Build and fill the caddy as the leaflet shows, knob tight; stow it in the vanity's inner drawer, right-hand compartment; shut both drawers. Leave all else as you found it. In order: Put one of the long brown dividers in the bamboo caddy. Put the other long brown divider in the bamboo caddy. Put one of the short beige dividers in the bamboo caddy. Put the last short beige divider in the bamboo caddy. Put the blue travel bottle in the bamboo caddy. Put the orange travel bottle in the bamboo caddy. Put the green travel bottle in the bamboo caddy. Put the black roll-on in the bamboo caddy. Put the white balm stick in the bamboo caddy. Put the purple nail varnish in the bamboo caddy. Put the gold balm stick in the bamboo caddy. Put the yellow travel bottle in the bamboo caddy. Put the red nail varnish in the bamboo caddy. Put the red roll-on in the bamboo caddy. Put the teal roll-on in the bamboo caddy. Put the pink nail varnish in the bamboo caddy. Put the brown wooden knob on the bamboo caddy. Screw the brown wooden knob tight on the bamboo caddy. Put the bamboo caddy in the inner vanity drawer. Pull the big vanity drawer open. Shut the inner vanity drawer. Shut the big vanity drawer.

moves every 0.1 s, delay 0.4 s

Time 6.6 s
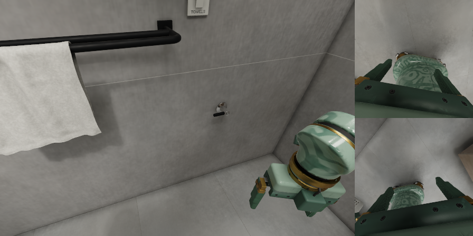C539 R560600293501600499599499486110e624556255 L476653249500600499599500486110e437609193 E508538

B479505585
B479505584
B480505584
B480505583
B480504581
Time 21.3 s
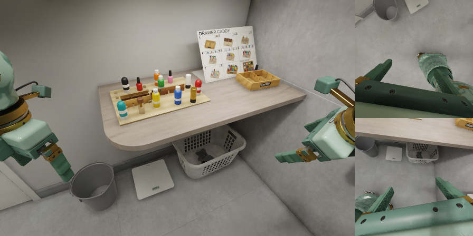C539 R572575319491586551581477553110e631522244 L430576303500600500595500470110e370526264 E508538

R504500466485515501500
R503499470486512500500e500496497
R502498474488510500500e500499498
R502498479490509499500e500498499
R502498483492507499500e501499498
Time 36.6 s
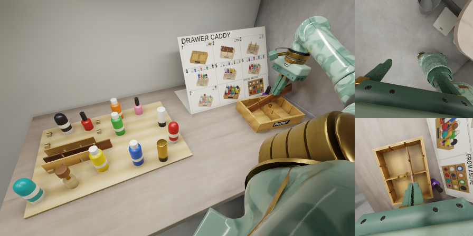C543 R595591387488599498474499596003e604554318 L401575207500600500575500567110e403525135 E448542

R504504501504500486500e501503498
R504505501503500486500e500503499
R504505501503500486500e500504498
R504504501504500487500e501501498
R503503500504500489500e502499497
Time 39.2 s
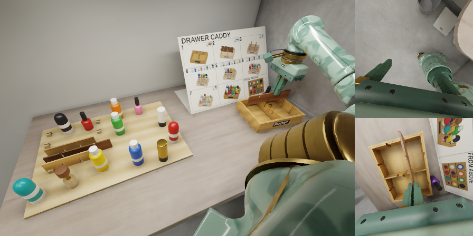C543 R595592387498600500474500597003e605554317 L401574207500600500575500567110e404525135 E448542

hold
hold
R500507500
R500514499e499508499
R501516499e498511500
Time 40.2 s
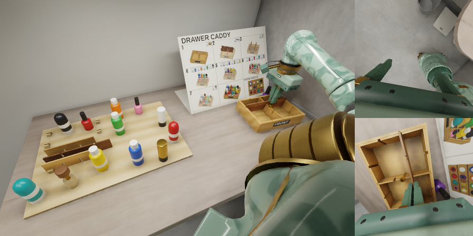C543 R595601387498600500474500596003e604559316 L401574207500600500575500567110e404525134 E448542

hold
hold
R500501499500500500517
R500498499
R500488500
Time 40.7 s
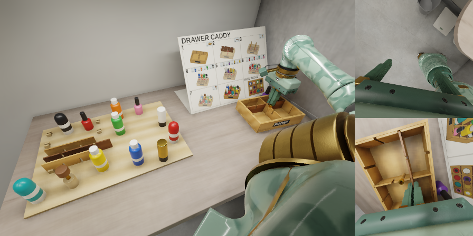C543 R596604387498600500474500597003e604560316 L401574207500600500575500567110e404525135 E448542

R500477500
R496465498e501485505
R490457496500500500493e501482506
R474466491500499500500
R458481486
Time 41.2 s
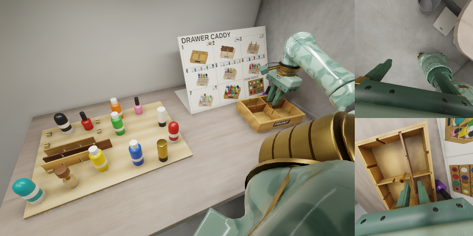C543 R595600387498600500474500596020e604559316 L401574207500600500575500567110e404525134 E448542

R450492483499499500500
R447497482499499500500e499494504
R447499481e496496506
R447500481499498501500e494494510
R446500481e491492514
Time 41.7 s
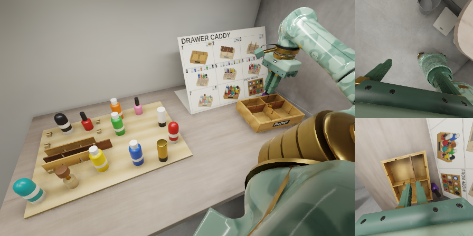C543 R582585382499600500473499596013e606551317 L401575207500600500575500567110e403525135 E448542

R446500482e488492517
R446500482500499500500e485492520
R447500481500498500500
R447500481
R447500482
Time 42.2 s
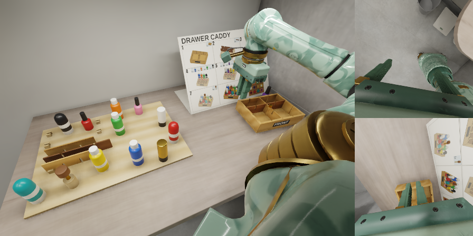C543 R553585373499600500471500596013e603547321 L401574207500600500575500567110e403525135 E448542

R447500482500499501500
R447499481500498501500
R447499481
R447499482500499500500
R447500482500499500500e455488523
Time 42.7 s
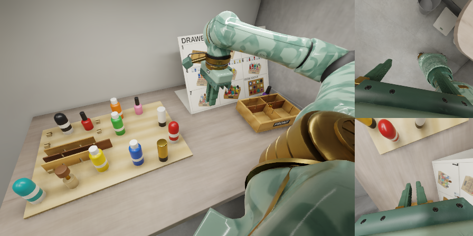C543 R525584363500600500469500595013e592542333 L401574207500600500575500567110e404525134 E448542

R447500482500498501500
R447499482
R447499481500499501500
R447499482500499501500
R447500482500499501500
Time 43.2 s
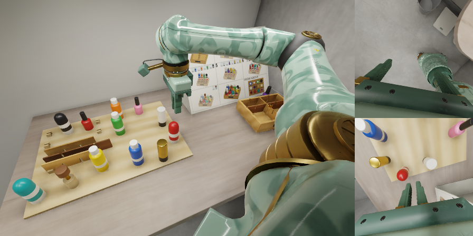C543 R496585353500600500466500594013e571537347 L401574207500600500575500567110e404525134 E448542

R447500482500499501500
R447499482500499501500
R447499482500498500500
R447499481
R447499481
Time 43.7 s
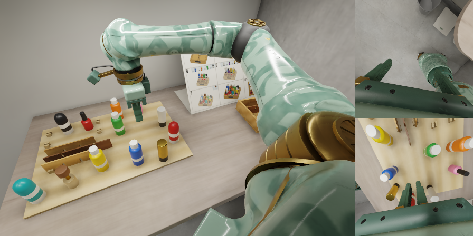C543 R468585343500600500464500593013e542532353 L401574207500600500575500567110e404525134 E448542

R447499482501499501500
R449500483
R453500484500499502500
R463499488500499502500
R475499492501499501500
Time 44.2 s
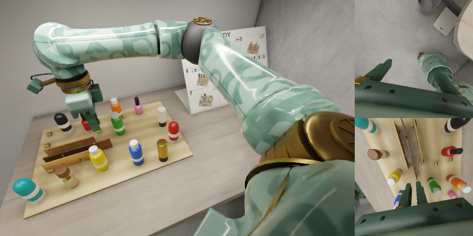C543 R439584333501600499463501593013e513530347 L401574207500600500575500567110e404525135 E448542

R487499496
hold
hold
hold
hold
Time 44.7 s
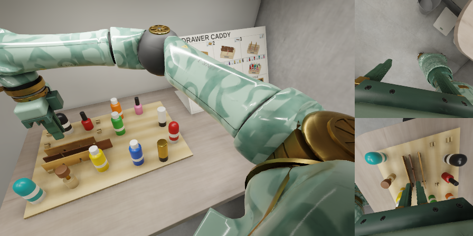C543 R419584326501600500461501592013e492531335 L401574207500600500575500567110e404525135 E448542

hold
hold
R501499500
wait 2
R500507500
R500516500
R501523499
R501526499
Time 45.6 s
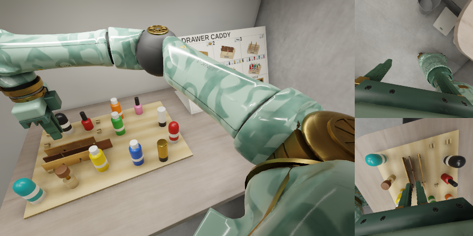C543 R419584327500600500461500592013e491531335 L401574207500600500575500567110e404525134 E448542

R501524500
R500518500
R500509500
hold
R501500499
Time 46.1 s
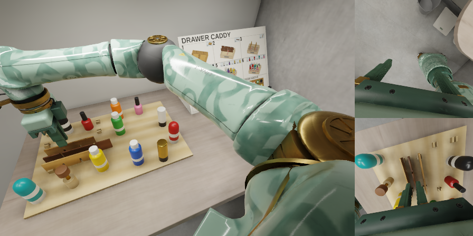C543 R419593326500600500461500592013e491536335 L401574207500600500575500567110e404525134 E448542

hold
hold
R501503500
R501507500
R501509500
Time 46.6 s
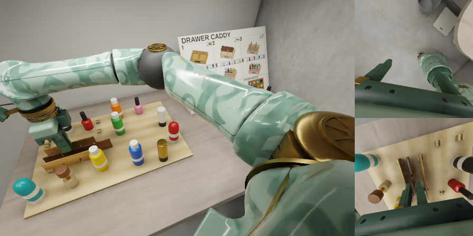C543 R419599326500600500461500592013e491540335 L401574207500600500575500567110e404525134 E448542

R500510500
R500510500
R500509500
R501505500
hold
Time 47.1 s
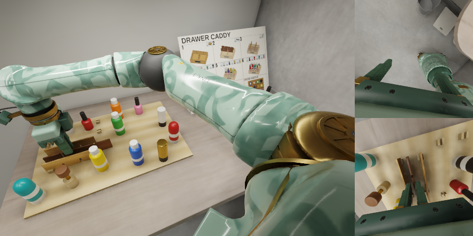C543 R419601326500600500461500592013e491541335 L401574207500600500575500567110e404525134 E448542

hold
R500499499500500500487
hold
hold
hold
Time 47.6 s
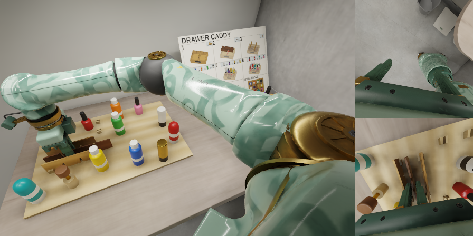C543 R419605327500600500461500592013e491543335 L401574207500600500575500567110e404525134 E448542

R501498500
R500490500
R500479500
R501465500
R503455501
